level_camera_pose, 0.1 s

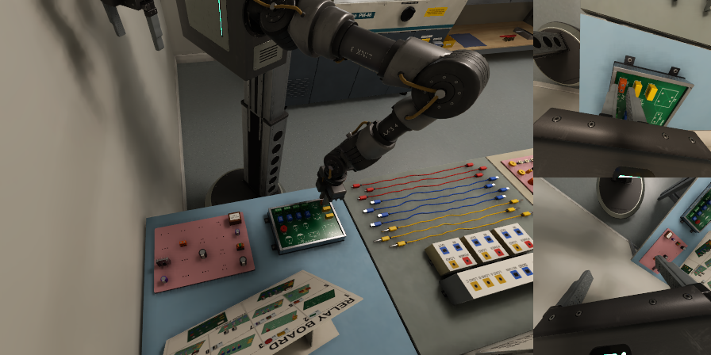R -285 300 625, 0 100 0, 88 0 -47, 110. L 236 746 473, 0 100 0, 24 0 -97, 16. Camera 813, 4 80 60, 100 -5 0
R429575406500600500588500453110 L559687368500600500524500403016

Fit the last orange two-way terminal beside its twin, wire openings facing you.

L552681366500600500524500403022
